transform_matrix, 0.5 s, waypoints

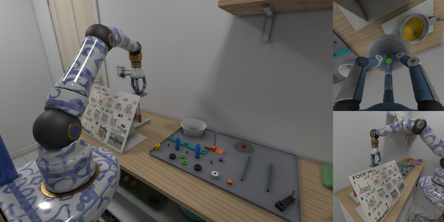R 603 220 235, 7 2 -100, 82 57 6, 10, tips 0 -13 146, 12 7 146, -10 6 145. Base. Camera -95 -466 504, 76 52 -38, 57 -82 0
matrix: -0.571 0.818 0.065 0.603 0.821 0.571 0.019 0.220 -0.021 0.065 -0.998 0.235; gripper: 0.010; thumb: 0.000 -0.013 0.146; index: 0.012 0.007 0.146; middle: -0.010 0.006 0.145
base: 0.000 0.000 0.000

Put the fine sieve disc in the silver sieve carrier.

matrix: -0.626 0.777 0.066 0.616 0.779 0.626 0.017 0.318 -0.028 0.062 -0.998 0.201; gripper: 0.000; thumb: 0.000 0.002 0.137; index: -0.007 -0.006 0.133; middle: 0.007 -0.004 0.134
